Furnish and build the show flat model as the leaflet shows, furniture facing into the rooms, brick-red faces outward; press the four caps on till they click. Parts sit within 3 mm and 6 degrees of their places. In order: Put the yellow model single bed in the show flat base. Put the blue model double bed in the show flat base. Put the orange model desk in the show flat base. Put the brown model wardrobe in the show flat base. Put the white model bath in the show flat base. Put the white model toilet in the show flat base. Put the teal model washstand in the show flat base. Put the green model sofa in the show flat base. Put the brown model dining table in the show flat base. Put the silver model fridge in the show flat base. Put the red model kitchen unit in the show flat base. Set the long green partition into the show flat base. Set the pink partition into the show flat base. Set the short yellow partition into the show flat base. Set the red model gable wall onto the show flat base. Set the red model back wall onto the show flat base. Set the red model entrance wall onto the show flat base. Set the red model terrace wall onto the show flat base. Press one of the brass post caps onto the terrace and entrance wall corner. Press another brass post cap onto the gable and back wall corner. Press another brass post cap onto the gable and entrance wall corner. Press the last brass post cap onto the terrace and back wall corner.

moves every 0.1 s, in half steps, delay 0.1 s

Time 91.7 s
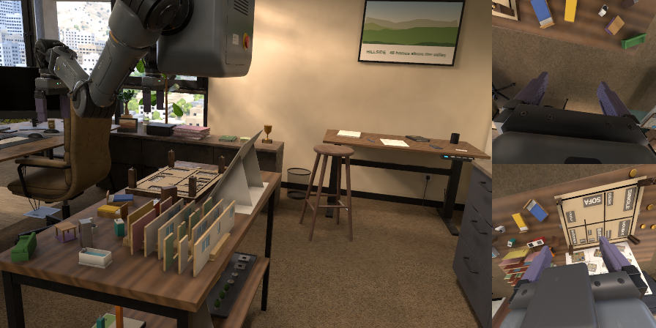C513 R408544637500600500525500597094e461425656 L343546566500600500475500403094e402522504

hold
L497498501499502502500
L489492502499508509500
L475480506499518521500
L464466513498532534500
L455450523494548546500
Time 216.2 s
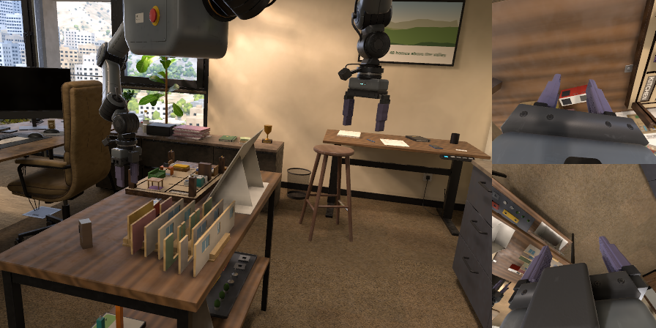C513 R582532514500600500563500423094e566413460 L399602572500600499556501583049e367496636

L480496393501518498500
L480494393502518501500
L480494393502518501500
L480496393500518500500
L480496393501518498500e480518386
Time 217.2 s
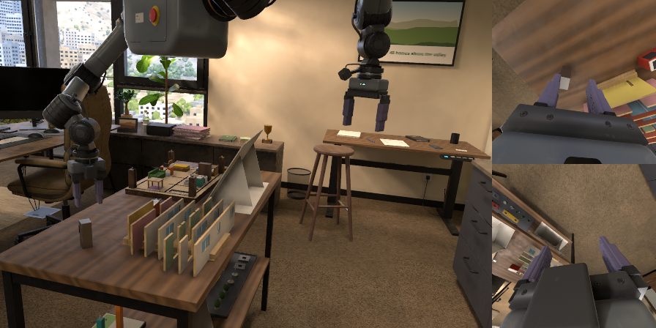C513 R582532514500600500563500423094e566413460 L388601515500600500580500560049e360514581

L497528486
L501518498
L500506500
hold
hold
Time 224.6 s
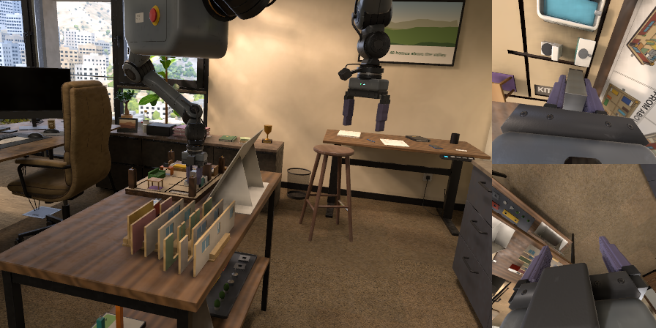C513 R582532514500600500563500423094e566413460 L451617633500600500597500475031e391503647

L500508500
L500504500
hold
hold
L500502500500500500510
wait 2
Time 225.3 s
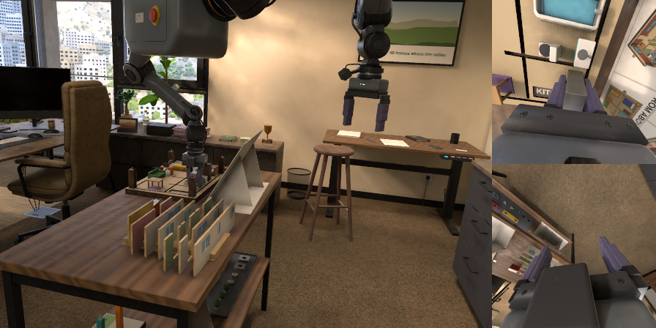C513 R582532514500600500563500423094e566413460 L451619633500600500597500475031e391503647

hold
hold
hold
L500492500
L500476500
L499454502
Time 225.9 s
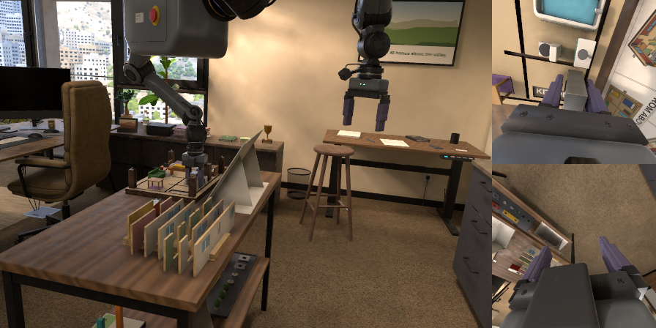C513 R582532514500600500563500423094e566413460 L451618633500600500597500475041e391503647

L499434502
L499422497
L496420491
L489438476499500502510
L481462459499498502500
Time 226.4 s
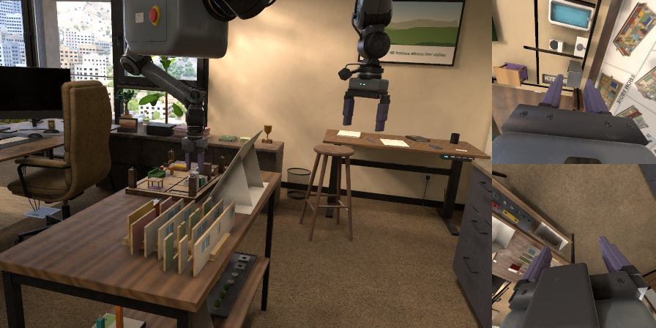C513 R583532514500600500563500423094e566413460 L451600632500600500597500475041e387495651

L471488437500496500500
L461508419500496500500
L458516410500496500500
L457518407500496500500
L457518407500494500500
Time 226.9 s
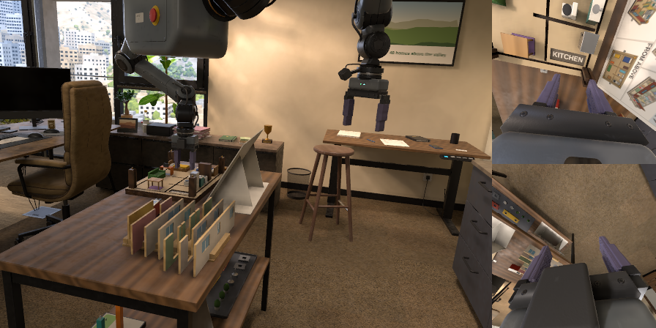C513 R582532514500600500563500423094e566413460 L442597614500600500598500478051e382495649

L457518407
L456518408498496499500
L456516408498494499500
L459516408e493522477
L461518409500496500500
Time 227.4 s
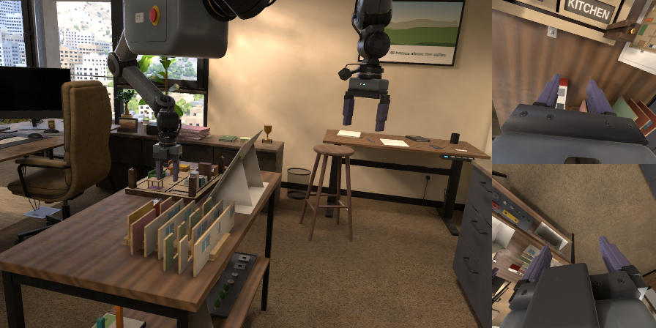C513 R582532514500600500563500423094e566413460 L430602589500600500599500483051e376500641

L464524425
L470536443500496500500
L484542466
L493536484
L499524494
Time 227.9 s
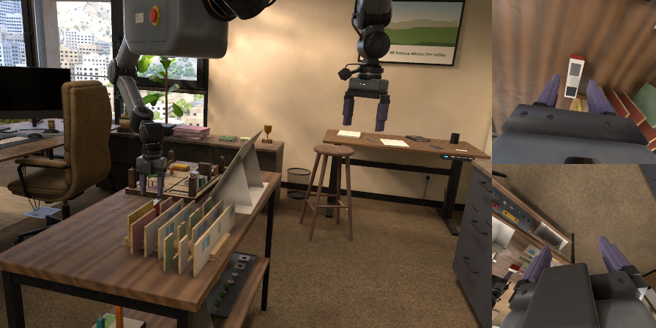C513 R582532514500600500563500423094e566413460 L422610570499600500599501486051e378508634

hold
hold
hold
hold
hold
L499512494
